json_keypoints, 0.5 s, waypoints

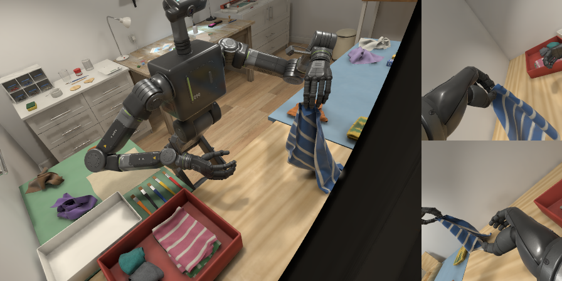R 362 -163 1001, 41 91 -9, 91 -41 0, 46, tips 15 17 125, 21 77 125, 4 78 125, -12 78 122, -27 80 109. L 519 73 1155, 19 -42 -89, -36 81 -46, 0, tips 16 -45 121, 21 -59 125, 4 -58 125, -12 -53 122, -27 -55 109. Base. Camera 841 -563 1619, -63 44 -64, 68 72 -17
{"right": {"points": [313.5, -272.4, 1011.7, 332.4, -149.9, 1001.3, 392.3, -176.6, 1001.6], "thumb": [15.2, 16.8, 124.8], "index": [20.7, 77.2, 125.2], "middle": [4.2, 77.6, 125.3], "ring": [-12.2, 78.4, 121.6], "little": [-27.3, 79.7, 109.1]}, "left": {"points": [496.9, 122.6, 1261.6, 515.5, 80.8, 1150.2, 522.8, 64.6, 1159.4], "thumb": [16.3, -45.4, 121.3], "index": [21.1, -59.3, 125.3], "middle": [4.3, -58.2, 125.3], "ring": [-12.4, -52.9, 121.8], "little": [-27.1, -54.9, 109.4]}, "base": [0.0, 0.0, 0.000]}

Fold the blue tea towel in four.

{"right": {"points": [313.7, -272.6, 1011.7, 332.3, -149.9, 1001.2, 392.8, -176.9, 1001.5], "thumb": [15.3, 16.6, 124.8], "index": [21.1, 78.0, 125.4], "middle": [4.3, 77.7, 124.7], "ring": [-12.3, 78.2, 121.5], "little": [-27.4, 79.9, 109.6]}, "left": {"points": [465.5, 124.2, 1325.8, 488.9, 73.4, 1219.1, 496.1, 57.7, 1230.1], "thumb": [17.1, -58.1, 115.7], "index": [20.2, -47.7, 120.8], "middle": [4.6, -51.9, 122.2], "ring": [-12.4, -53.7, 121.8], "little": [-27.1, -54.8, 109.4]}}
